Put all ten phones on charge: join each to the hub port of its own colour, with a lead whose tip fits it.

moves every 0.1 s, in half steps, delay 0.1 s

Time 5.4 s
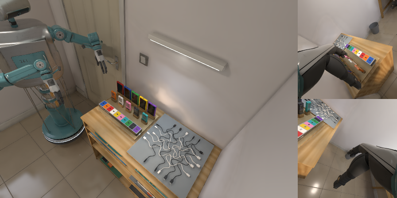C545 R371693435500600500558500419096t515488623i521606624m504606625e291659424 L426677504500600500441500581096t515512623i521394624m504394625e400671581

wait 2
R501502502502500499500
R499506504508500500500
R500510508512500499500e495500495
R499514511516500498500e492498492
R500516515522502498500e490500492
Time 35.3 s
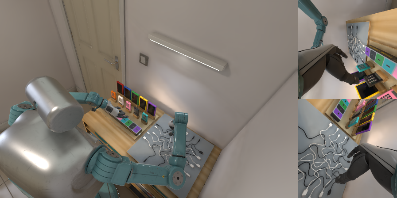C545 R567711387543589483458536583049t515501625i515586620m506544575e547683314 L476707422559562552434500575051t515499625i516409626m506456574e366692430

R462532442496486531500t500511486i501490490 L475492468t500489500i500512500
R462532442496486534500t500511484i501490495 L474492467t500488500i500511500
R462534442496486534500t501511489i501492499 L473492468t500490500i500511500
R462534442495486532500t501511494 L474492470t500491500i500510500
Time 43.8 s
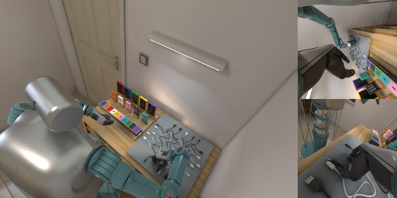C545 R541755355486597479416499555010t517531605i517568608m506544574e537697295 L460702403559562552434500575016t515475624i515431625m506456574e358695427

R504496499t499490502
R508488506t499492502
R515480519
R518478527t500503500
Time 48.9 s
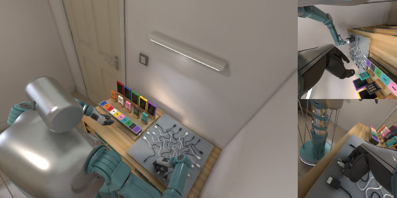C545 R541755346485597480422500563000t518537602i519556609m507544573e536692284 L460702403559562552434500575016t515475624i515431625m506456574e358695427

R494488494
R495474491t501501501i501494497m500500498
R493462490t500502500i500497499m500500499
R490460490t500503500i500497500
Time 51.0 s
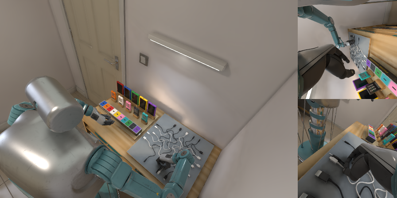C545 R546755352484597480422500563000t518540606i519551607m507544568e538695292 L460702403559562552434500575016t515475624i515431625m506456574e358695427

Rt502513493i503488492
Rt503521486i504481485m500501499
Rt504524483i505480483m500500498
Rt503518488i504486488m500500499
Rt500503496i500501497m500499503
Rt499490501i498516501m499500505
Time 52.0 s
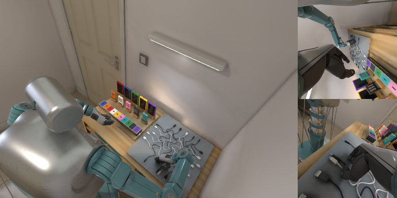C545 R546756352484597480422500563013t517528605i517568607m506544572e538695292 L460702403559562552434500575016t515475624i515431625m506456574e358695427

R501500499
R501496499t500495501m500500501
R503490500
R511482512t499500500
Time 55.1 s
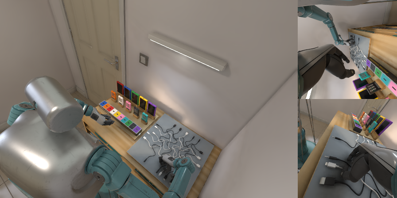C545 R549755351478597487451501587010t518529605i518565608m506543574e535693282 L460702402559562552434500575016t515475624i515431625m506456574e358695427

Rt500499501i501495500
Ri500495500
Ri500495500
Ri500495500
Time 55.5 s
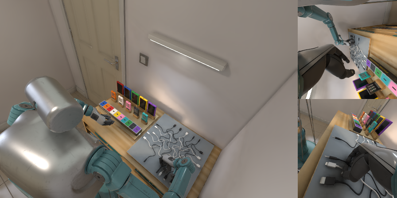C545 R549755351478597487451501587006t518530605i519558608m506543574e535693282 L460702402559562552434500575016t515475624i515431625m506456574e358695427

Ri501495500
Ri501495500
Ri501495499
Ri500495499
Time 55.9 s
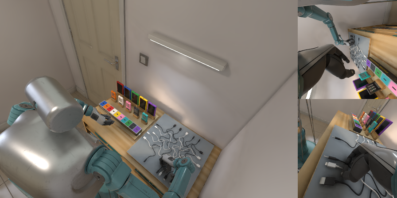C545 R549755351478597487451501587003t518530605i519552608m506543574e535693282 L460702403559562552434500575016t515475624i515431625m506456574e358695427

Rt500502500i500498498
Rt501511497i502492494m500500498
Rt500503500i501496498m500500499
R496506501t500511496i502490494m500500498
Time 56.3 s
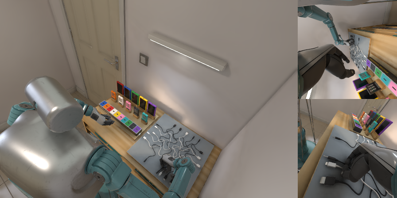C545 R549755351478597487451501587000t518532605i520547605m506543574e535693282 L460702402559562552434500575016t515475624i515431625m506456574e358695427

R497498500t502519490i504483487m500500497
R497490500t503523486i505481482
R496478498t503523485m500500497
R493466496t502520487i504483485m500500497
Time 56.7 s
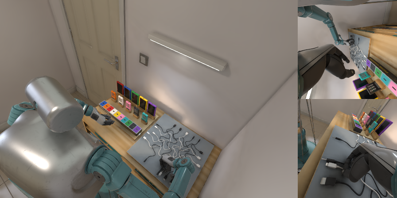C545 R549755351478597487451500587000t518535606i520546607m506543570e535693282 L460702403559562552434500575016t515475624i515431625m506456574e358695427

R490462495t502516490i504486488m500500497
R489462494t501513493i503489491m500500497e505474482
R493476496t501511493i502490492m500500497e505480487
Rm500500497
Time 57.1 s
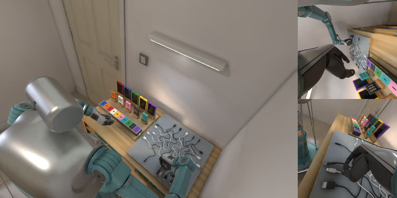C545 R547747350478597487451500587000t518535607i520547607m507544567e535689278 L460702403559562552434500575016t515475624i515431625m506456574e358695427

R500500500m500500497
Rm500501498
hold
Rm500501499
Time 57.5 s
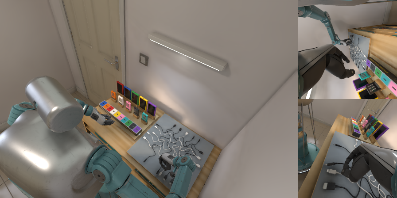C545 R546746350478597487451500587000t518535607i520547607m507544563e536688278 L460702403559562552434500575016t515475624i515431625m506456574e358695427

hold
hold
hold
R494498506500496500500
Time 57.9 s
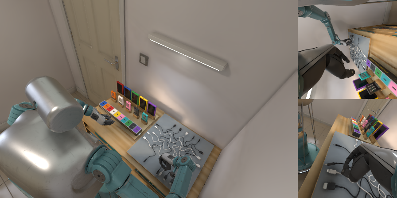C545 R546746350478597487451500587000t518535607i520547607m507545562e536688278 L460702403559562552434500575016t515475624i515431625m506456574e358695427

R486498511500488500500
R474498519500478500500
R465498525501472501500
R462500530501468501500
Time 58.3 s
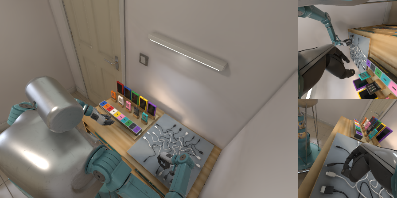C545 R543746352479597485443500582000t518535607i520547607m507545562e537688280 L460702403559562552434500575016t515475624i515431625m506456574e358695427

R462506530500468500500
R470516526500472500500
R478524521501478501500
R487530512501488501500
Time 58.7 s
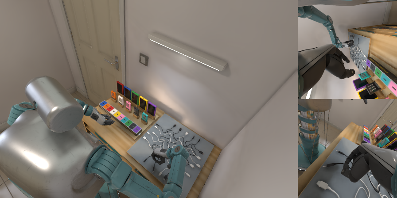C545 R536747358482597481426500568000t518535607i520547607m507545562e538693289 L460702403559562552434500575016t515475624i515431625m506456574e358695427

R494532506500494500500
R497526503
R500516500
R500508500
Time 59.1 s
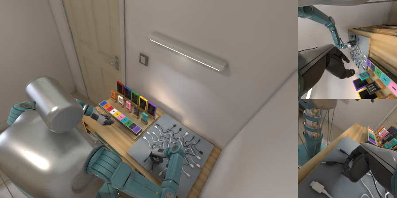C545 R534754360483597480422499563000t518535607i520547607m507545562e537697293 L460702403559562552434500575016t515475624i515431625m506456574e358695427

hold
hold
hold
Ri502490492
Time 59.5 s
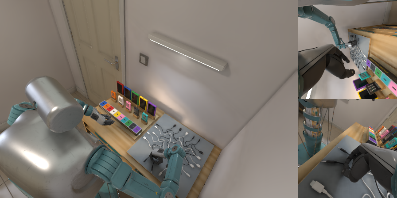C545 R534755360483597480422499563000t518535607i520547607m507545562e536697293 L460702403559562552434500575016t515475624i515431625m506456574e358695427

Rt500506497i501497496m500500502
Rt499493502i498515502m500499506
Rt498483503i496530503m500500507
Rt497479504i496526504m500499509
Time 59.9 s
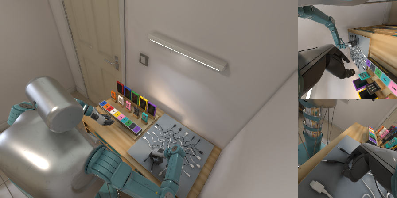C545 R534755360483597480422499563009t517529608i518561609m507544568e536697293 L460702403559562552434500575016t515475624i515431625m506456574e358695427

Rt498486502i497519501m500500506
Rt499491500m500500504
Rt499493500
hold
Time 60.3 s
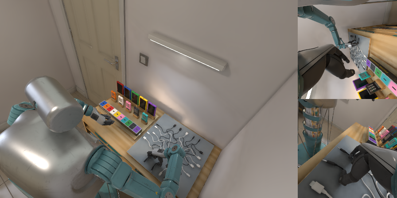C545 R534754360483597480422499563032t516515609i515579610m507544574e536697293 L460702403559562552434500575016t515475624i515431625m506456574e358695427

Rt499496500
R500498500
R500496500
R500494500t500500501
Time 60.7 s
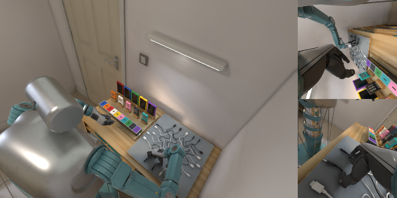C545 R534754360483597480422500563036t515511609i515580610m507544574e537697293 L460702403559562552434500575016t515475624i515431625m506456574e358695427

R500492500t500502500
R500490500
R500488497
R499484493t500501500
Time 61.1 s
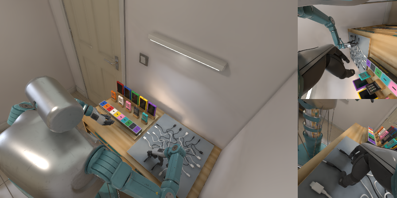C545 R534752360483597480422499563034t515513609i515580610m507544574e537696293 L460702403559562552434500575016t515475624i515431625m506456574e358695427

R497484491
R497488494
R497494497
hold
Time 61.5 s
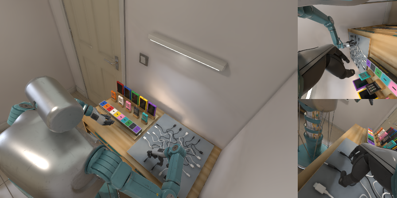C545 R534749358483597480422499563034t515513609i515580610m507544574e538694291 L460702403559562552434500575016t515475624i515431625m506456574e358695427

hold
hold
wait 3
R504500496500498500500t501504497i501496497
R507502490500496500500t502510497i502490497
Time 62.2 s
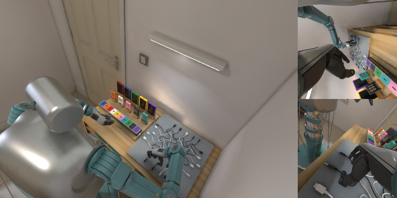C545 R534749358483597480422499563033t515514609i515580610m507544574e538694290 L460702403559562552434500575016t515475624i515431625m506456574e358695427

R510504488499494499500t502508498i501495499
R510504485499494499500t501507498i501494498m500500499
R510502485500494500500t500499500i500498500m499500500
R507502487500494500500t500501500i500496500
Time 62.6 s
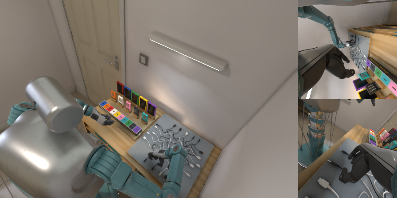C545 R536750355485597479420500559020t517523606i517571607m507544574e538693290 L460702403559562552434500575016t515475624i515431625m506456574e358695427

R504502493
Rt500503500
Rt501508498i502491497m501500499
Rt500501500i500499500m501500500
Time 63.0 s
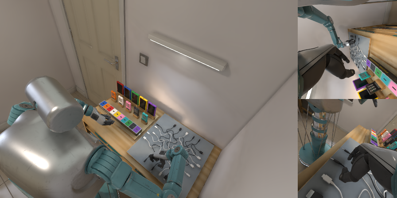C545 R537750354485597479418500558018t517524607i517569608m506544574e538693290 L460702403559562552434500575016t515475624i515431625m506456574e358695427

Rt500503499i500496499
Rt500498501i499504502m500500501
hold
hold
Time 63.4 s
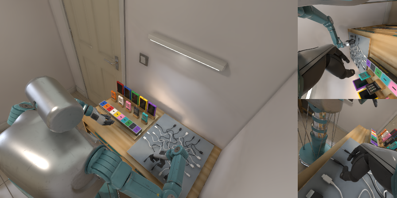C545 R537750354485597479418500558013t517527606i517566608m507544574e538693290 L460702403559562552434500575016t515475624i515431625m506456574e358695427

R494504494t501500500i500499500
R489508486t500505499i501494498m500500499
R485512478t500502500i500497500m499500500
R482518473t500505498i501495498m500500499
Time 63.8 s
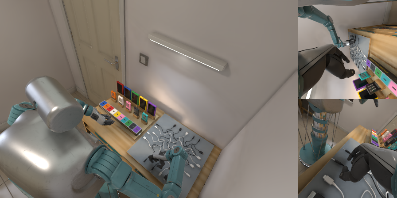C545 R535751353485597479418500558013t517527606i517566608m507544574e538693288 L460702403559562552434500575016t515475624i515431625m506456574e358695427

R485520478t501510496i502491496m500500497
R490520487t500499500i500501500m500500501
R496514496t500496502
R499510499m500500502
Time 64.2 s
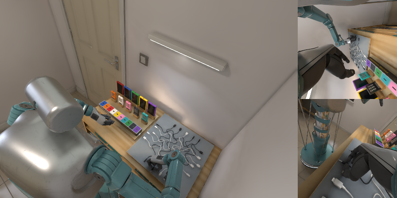C545 R532755348485597479418500558002t518534604i519559605m506544572e536692284 L460702402559562552434500575016t515475624i515431625m506456574e358695427

hold
hold
Ri499502501
Rt499497502
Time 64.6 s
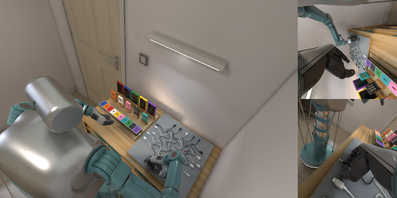C545 R532756348485597479418500558008t518530605i518564607m506544574e536693284 L460702403559562552434500575016t515475624i515431625m506456574e358695427

Rt500500501i500499501
R500506497t500503501i500496501
hold
R500506497t500504500i501495500
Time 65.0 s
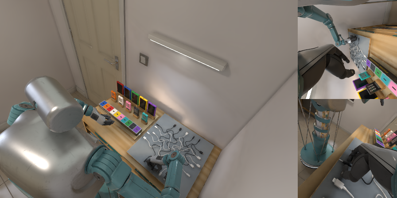C545 R532756348485597479418500558008t518531606i518564608m506544574e536693284 L460702403559562552434500575016t515475624i515431625m506456574e358695427

Rt500504500i501495500
Ri501495500
Ri500495500
Rt500503500i500495500
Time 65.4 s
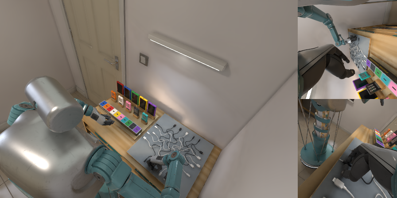C545 R532756348485597479418500558003t518533606i519558608m506544574e536693284 L460702402559562552434500575016t515475624i515431625m506456574e358695427

Ri500495500
Ri501495500
Rt501507496i502492495m500500499
Rt502516490i504485489m500500497
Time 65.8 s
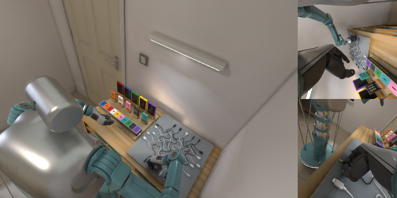C545 R532755349485597479418500558000t518535606i519555608m506544574e536693284 L460702403559562552434500575016t515475624i515431625m506456574e358695427

Rt503523485i505480484
R500498497t503522486i504481485m500500497
R500492497t503523485i505480485m500500497
R499478496t502521487i504480486m500500497
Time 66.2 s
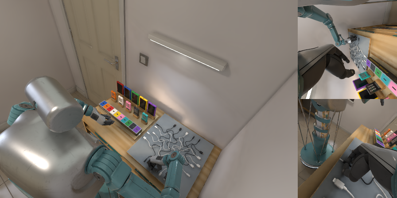C545 R532756348485597479418500558000t518537605i519554607m506544571e536693284 L460702403559562552434500575016t515475624i515431625m506456574e358695427

R496466496t502517490i504483489m500500497
R493460493t501513492i503486491m500500497
R493462490t501510494i502490493m500500497
R495476491m500500497
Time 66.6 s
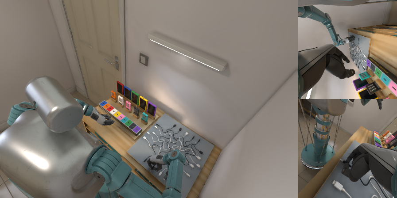C545 R531749347485597479418500558000t518537606i519554608m507544567e537688281 L460702403559562552434500575016t515475624i515431625m506456574e358695427

Rm500500497
hold
hold
R500492503499500501500m500501499 Lt500495500i500505500
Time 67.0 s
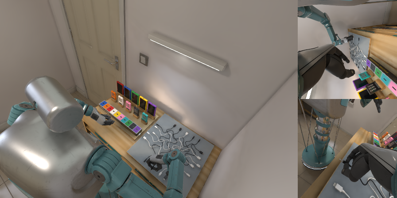C545 R531746346485597479418500558000t518537606i520554608m507544564e538686280 L460702403559562552434500575016t515475624i515431625m506456574e358695427

R497480506
R495462510496500504500 Li500505500
R494446514493502504500 Lt500496500i500505500
R491432520491502505500 Li501505500
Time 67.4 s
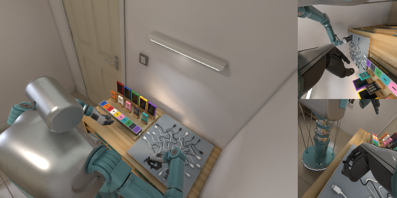C545 R530742347484596477418500558000t518537606i520554608m507545563e539685281 L460702403559562552434500575010t515471624i515436626m506456574e358695427

R490424521490502507500 Lt500497500i501506500
R491428520491500508500 Lt500496500i501505500
R491438517493500507500 Lt500496500
R494456511494500506500 Lt500496500i500502500
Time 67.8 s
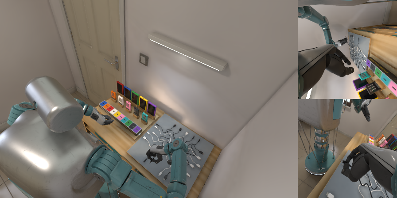C545 R528727351479594471419500559000t518537606i520554608m507545563e543681285 L460702403559562552434500575003t515467624i516442626m506456574e358695427

R497474506 Lt500498499i500504499
R500488503 Lt501490497i502512496m500500498
R500496503499502501500 Lt500499499i500502499m500501500
Lt500493498i501506498m500500499
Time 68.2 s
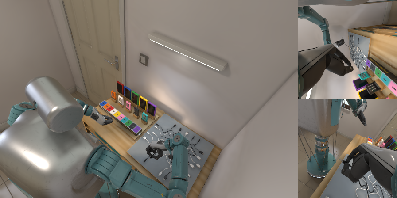C545 R527720352477592469419500559000t518537606i520554608m507545563e544680288 L460702403559562552434500575000t516462623i517448624m506456574e358695427

R500502500500500500500 Lt499500500i500499500m500500497
Lt500496499i500503499m500500497 B500500499
Lt500500501i500499500m500500497 B500503489
Lm500500497 B499507472
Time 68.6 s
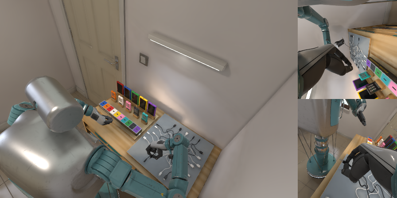C545 R527720353477592468419500559000t518537606i520554608m507545563e544680288 L460702402559562552434500575000t515461623i517448624m506457571e358695427

Lt500502501i499496501m500500502 B499511456
Lm500500505 B499513446
B499513445
B499511453
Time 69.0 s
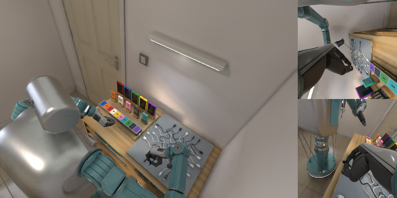C545 R526720341473592472427500568000t518537606i520554608m507545563e535680274 L466702398565562544444500583000t515462624i516445625m506457572e367695435

B499508468
B500503486
hold
hold
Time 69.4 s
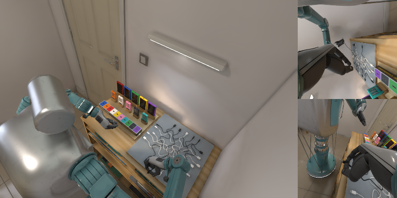C545 R523720331470592475435500576000t518537606i520554608m507545563e525680263 L469702394569562537453500588000t515462624i516444625m506456574e375695441

hold
hold
hold
R500500500
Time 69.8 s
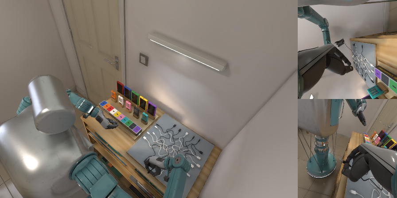C545 R524720331470592474434500575000t518537606i520554608m507545563e526680264 L470702394569562537452500588000t515462624i516444625m506456574e375695441

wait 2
R499498502
R499494504 L501502498501500498500
R496488509501498498500 L502504497
R496484514502498497500 L503506495502502497500
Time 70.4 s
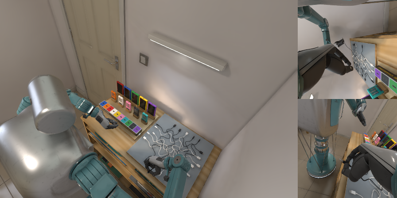C545 R524720331470592474434500575000t518537606i520554608m507545563e526680264 L470702394569561538452500588000t515462624i516444625m506456574e375695441

R493480517504498498500 L503508495501502496500
R492476519504496498500 L504508493502500494500
R491470525505496496500 L506510492503500492500
R490466529505496496500 L507512490504502493500
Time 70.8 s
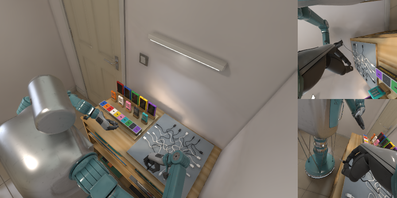C545 R522715335473593476433500574000t518537606i520554608m507545563e527681266 L471704393572559538453500588000t515462624i516444625m506456574e375697439

R488460533505496496500 L507512490506502492500
R487456537506494494500 L508514488504502491500
R485450540507494493500 L509516487505502489500
R483446544507494493500 L511518488505504489500
